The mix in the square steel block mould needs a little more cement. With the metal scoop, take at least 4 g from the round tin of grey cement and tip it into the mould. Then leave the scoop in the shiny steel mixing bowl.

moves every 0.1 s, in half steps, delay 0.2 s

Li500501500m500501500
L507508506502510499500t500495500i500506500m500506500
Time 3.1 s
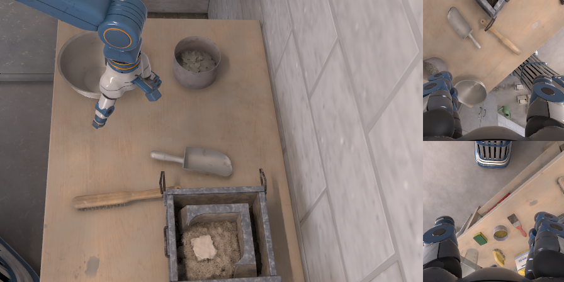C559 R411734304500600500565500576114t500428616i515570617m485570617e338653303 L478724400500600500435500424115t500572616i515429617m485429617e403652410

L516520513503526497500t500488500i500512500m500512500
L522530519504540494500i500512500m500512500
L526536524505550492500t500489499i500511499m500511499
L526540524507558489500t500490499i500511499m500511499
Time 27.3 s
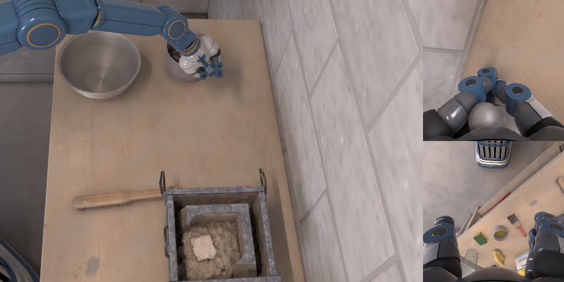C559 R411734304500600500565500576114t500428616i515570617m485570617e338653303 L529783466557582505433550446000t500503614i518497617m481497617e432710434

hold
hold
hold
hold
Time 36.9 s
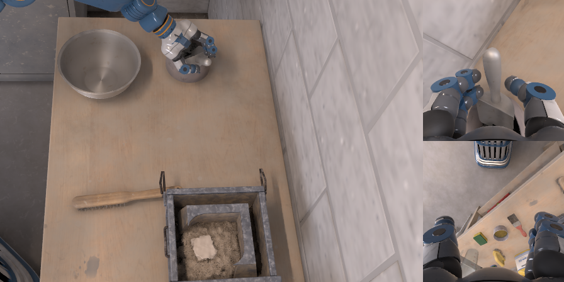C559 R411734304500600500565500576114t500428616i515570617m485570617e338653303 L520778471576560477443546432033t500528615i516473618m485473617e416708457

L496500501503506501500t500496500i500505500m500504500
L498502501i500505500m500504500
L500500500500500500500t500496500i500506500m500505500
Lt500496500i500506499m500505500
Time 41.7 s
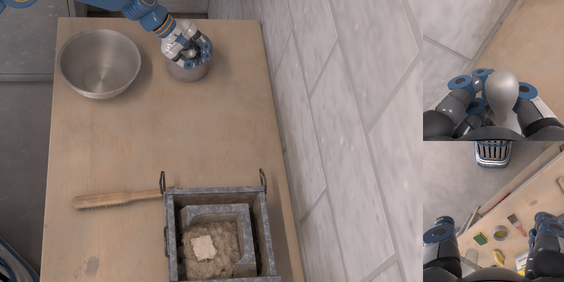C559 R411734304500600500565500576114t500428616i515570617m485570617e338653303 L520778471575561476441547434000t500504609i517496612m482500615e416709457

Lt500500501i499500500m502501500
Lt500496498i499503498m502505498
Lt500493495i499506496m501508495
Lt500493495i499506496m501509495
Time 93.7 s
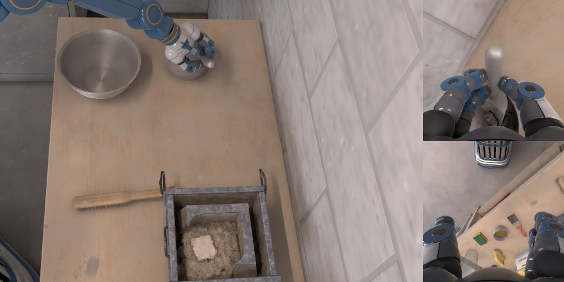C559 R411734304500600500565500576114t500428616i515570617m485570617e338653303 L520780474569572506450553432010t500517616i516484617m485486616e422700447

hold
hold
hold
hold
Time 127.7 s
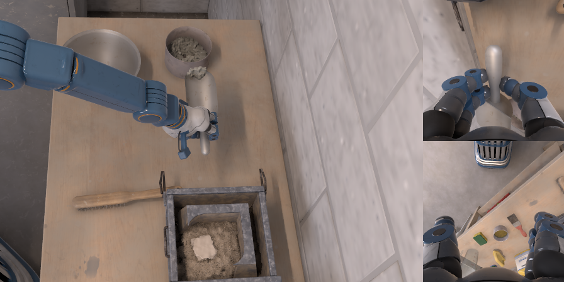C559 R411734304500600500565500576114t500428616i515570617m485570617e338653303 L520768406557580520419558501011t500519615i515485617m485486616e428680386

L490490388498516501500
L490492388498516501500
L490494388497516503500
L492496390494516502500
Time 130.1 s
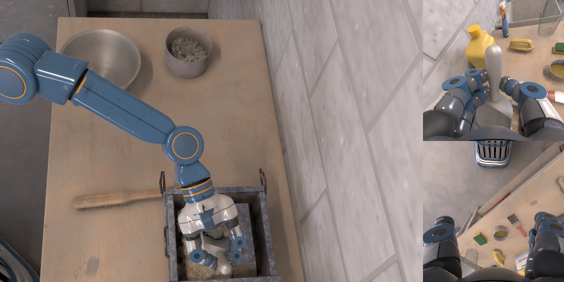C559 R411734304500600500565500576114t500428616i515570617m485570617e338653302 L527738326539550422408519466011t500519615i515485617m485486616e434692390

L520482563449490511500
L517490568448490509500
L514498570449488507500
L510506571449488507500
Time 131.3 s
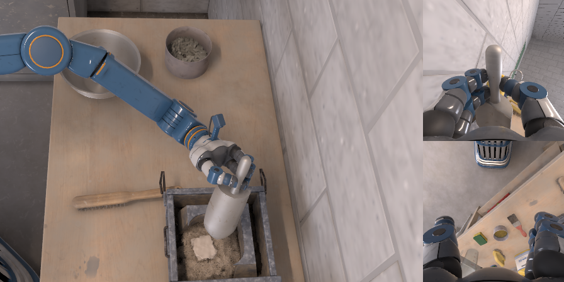C559 R411734304500600500565500576114t500428616i515570617m485570617e338653303 L535737365555469423418462457011t500519615i515485617m485486616e436720423

hold
hold
hold
hold
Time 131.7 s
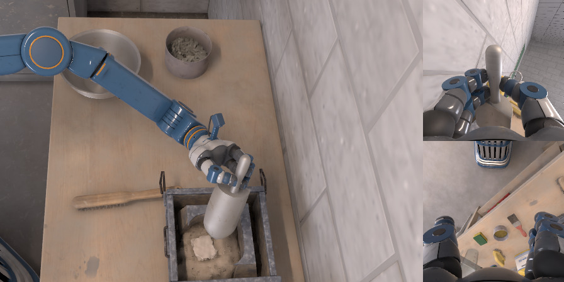C559 R411734304500600500565500576114t500428616i515570617m485570617e338653303 L534737365555468423418461457011t500519615i515485617m485486616e436721423

Li501517488
hold
hold
hold
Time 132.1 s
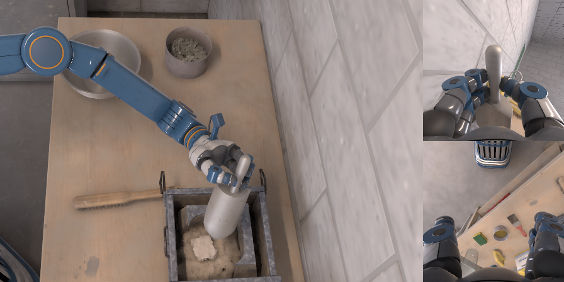C559 R411734304500600500565500576114t500428616i515570617m485570617e338653303 L534737365555469423418461457011t500519615i515485617m485486616e436721423

L483488522511502500500
L462478547524506502500
L445474568535510502500
L433478577546514502500
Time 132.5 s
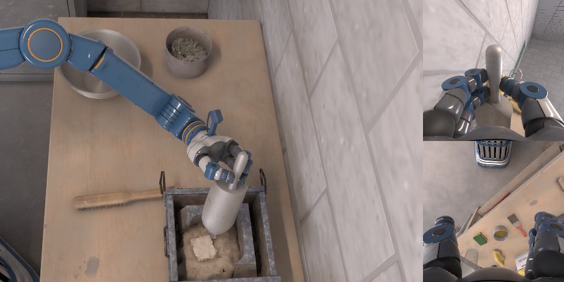C559 R411734304500600500565500576114t500428616i515570617m485570617e338653303 L532735368555473420418464456011t500519615i516485617m485486616e435718426

L426488582554516501500
L421498584556518500500
L418510583558518499500
L417518581558518499500
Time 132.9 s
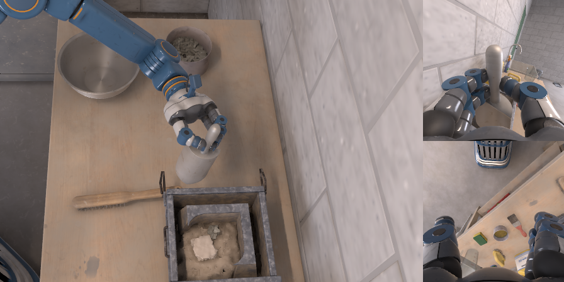C559 R411734304500600500565500576114t500428616i515570617m485570617e338653303 L517732385546505411414479454011t500519615i516485617m485486616e426694437

L417526581556516500500
L419532580555516498500
L421538579552516497500
L421544579551514498500
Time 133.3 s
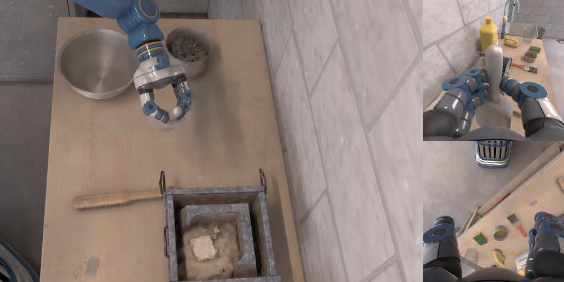C559 R411734304500600500565500576114t500428616i515570617m485570617e338653303 L499737403536542417409498460011t500519615i516485617m485486616e415676439

L423548579549514499500
L425550578546514497500
L427552577544514496500
L429554578540512498500
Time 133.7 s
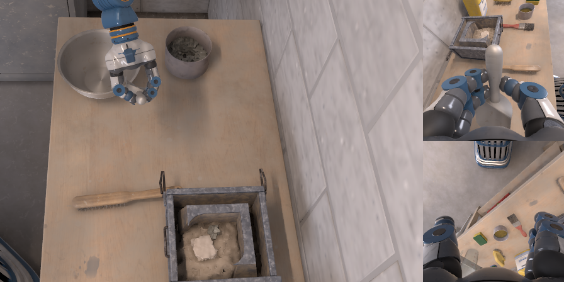C559 R411734304500600500565500576114t500428616i515570617m485570617e338653303 L482747420529569434405513472011t500519615i516485617m485486616e406665438

L433558577538510498500
L436558578533510498500
L440556574527508498500
L447552569521504498500
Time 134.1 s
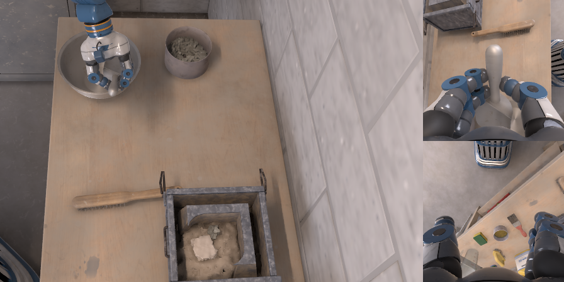C559 R411734304500600500565500576114t500428616i515570617m485570617e338653303 L466759437526585455404522485011t500519615i516485617m485486616e400660438

L458544559510502498500
L468534546
L484518525
hold
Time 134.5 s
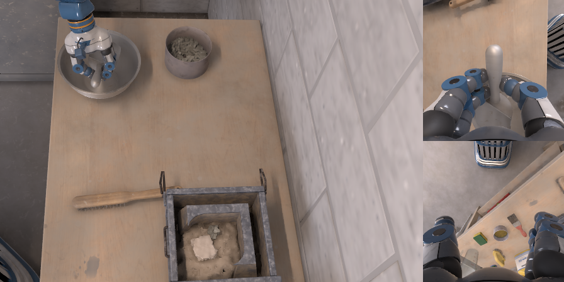C559 R411734304500600500565500576114t500428616i515570617m485570617e338653303 L455770451527590464404525491011t500519615i516485617m485486616e399662442

L500498500503500501500
hold
hold
hold
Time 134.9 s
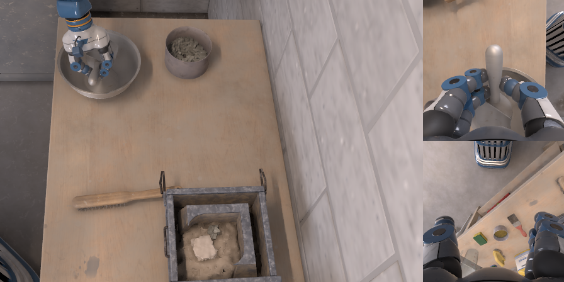C559 R411734304500600500565500576114t500428616i515570617m485570617e338653303 L454772453526590465403525491011t500519615i516485617m485486616e399664444

hold
L500518504
L500538511500498500500
L502546510
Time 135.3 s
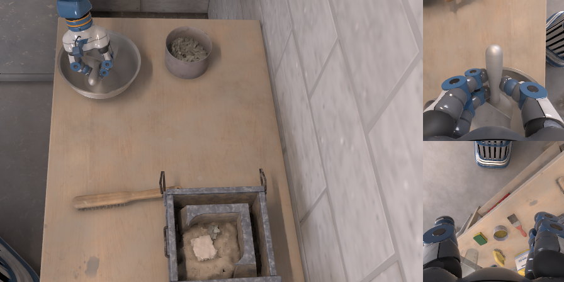C559 R411734304500600500565500576114t500428616i515570617m485570617e338653303 L454772453526590465403525491011t500519615i516485617m485486616e399663444

L500546506
L498540501
L500530500500498500500
L500522500
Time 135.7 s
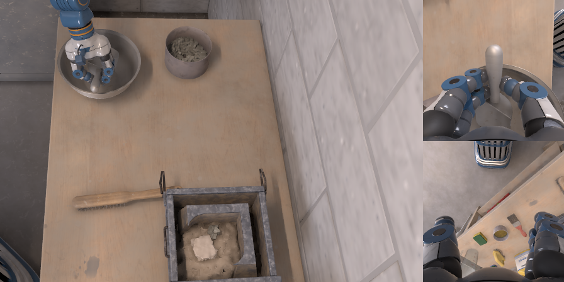C559 R411734304500600500565500576114t500428616i515570617m485570617e338653303 L454783455526590465403524490011t500519615i516485617m485486616e402670448

L498518501500500500500
hold
L500502500t500485492i500517489m499515490
hold
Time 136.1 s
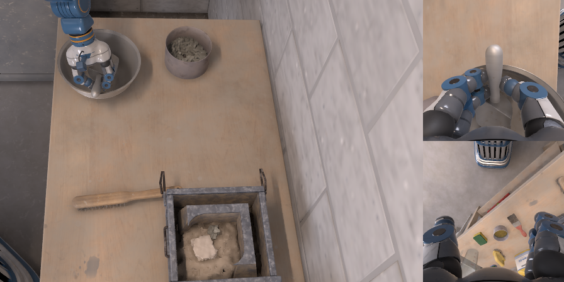C559 R411734304500600500565500576114t500428616i515570617m485570617e338653303 L454788455526590465403524490011t500519615i516485617m485486616e404674450

hold
Lt500488494i500513492m500511493
Lt500496498i500505498m500504498
Lt500501500i500499500m500499500
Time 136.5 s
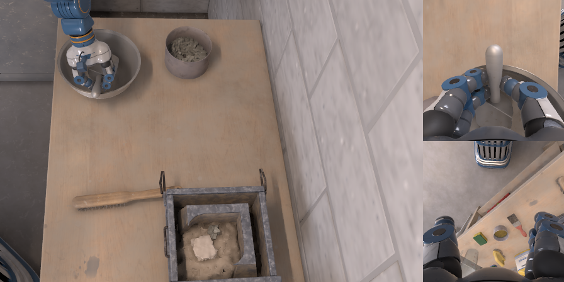C559 R411734304500600500565500576114t500428616i515570617m485570617e338653303 L454788455526590465404524490012t500519615i516485617m485486616e404674450

Li500499500m500499500
Lt500501499i500498499m500498499
Lt500502499i500498499m500497499
Lt500505499i500493499m500492500
Lt500508500i500491500m500491501
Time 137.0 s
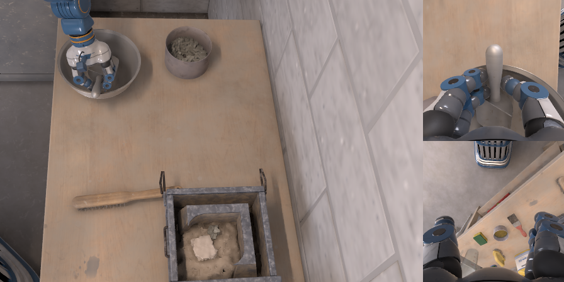C559 R411734304500600500565500576114t500428616i515570617m485570617e338653303 L454788455526590465404524490016t500522616i516483617m485484617e404674450

hold
Lt500503501m500495501
L498496501m500497501
L498478501t500499500
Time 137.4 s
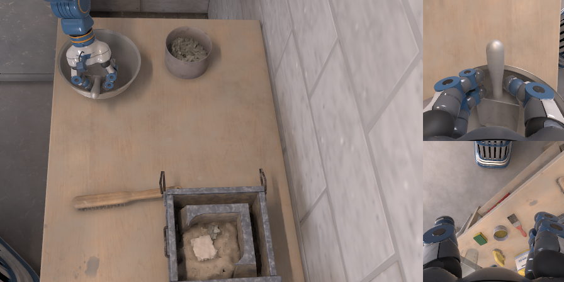C559 R411734304500600500565500576114t500428616i515570617m485570617e338653303 L454788455526590465404524490028t500528615i516477617m485477617e404674450

L498456501t500499500
L494436500
L487422501
L478412500
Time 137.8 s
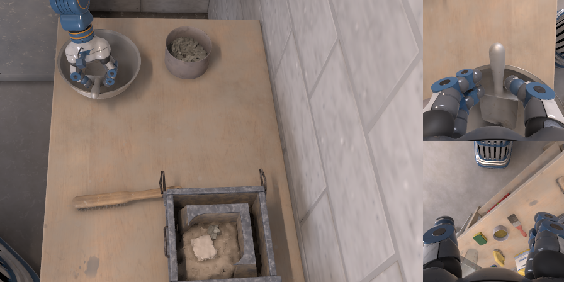C559 R411734304500600500565500576114t500428616i515570617m485570617e338653303 L454783455526590465404524490032t500528616i516474617m485475617e403671448

L472408500
L470418501
L473436502
L485464501
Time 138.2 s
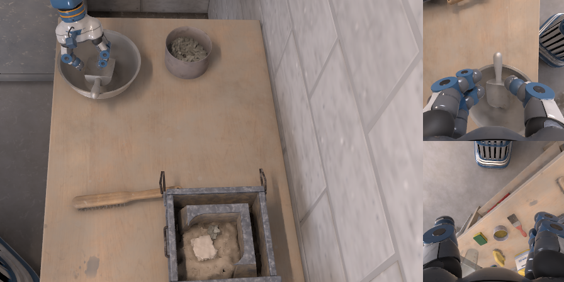C559 R411734304500600500565500576114t500428616i515570617m485570617e338653303 L450764455527590465404524490031t500528616i516474617m485474618e394658441

hold
hold
hold
hold
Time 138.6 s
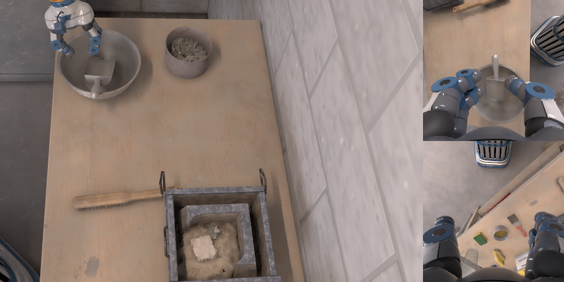C559 R411734304500600500565500576114t500428616i515570617m485570617e338653303 L446755455526590465404524490031t500528616i516474617m485474618e389653436

hold
hold
hold
hold
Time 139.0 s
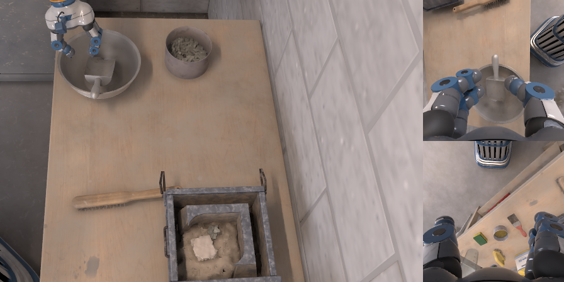C559 R411734304500600500565500576114t500428616i515570617m485570617e338653303 L446755455526590465404524490031t500528616i516474617m485474618e390653437

hold
hold
hold
hold
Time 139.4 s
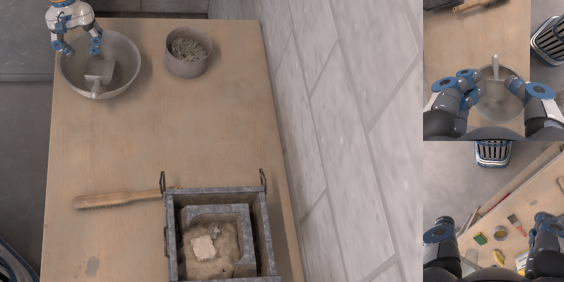C559 R411734304500600500565500576114t500428616i515570617m485570617e338653303 L446755455526590465403524490031t500528616i516474617m485474618e390653437

hold
hold
hold
hold
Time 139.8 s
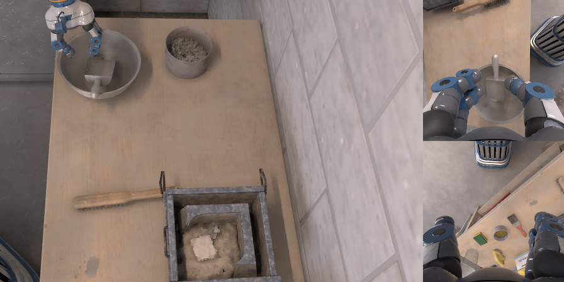C559 R411734304500600500565500576114t500428616i515570617m485570617e338653303 L446755455526590465403524490031t500528616i516474617m485474618e390653437

done
